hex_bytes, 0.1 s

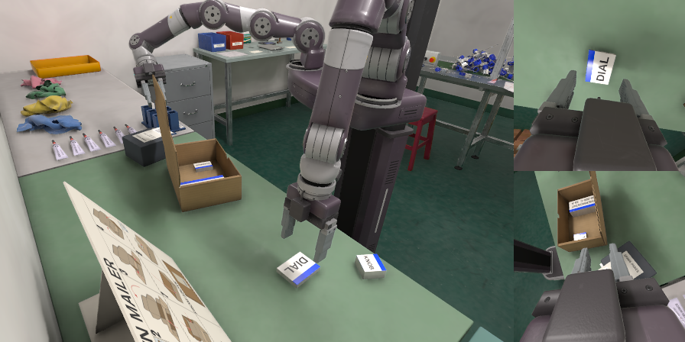R -317 346 1019, 33 64 -69, -92 7 -38, 36. L 106 463 495, -8 99 -6, -67 -1 75, 79. Base. Camera 545, 1 51 86, 100 -2 0

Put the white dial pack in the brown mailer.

8008008008008008009E27FC805821800800800295800800800
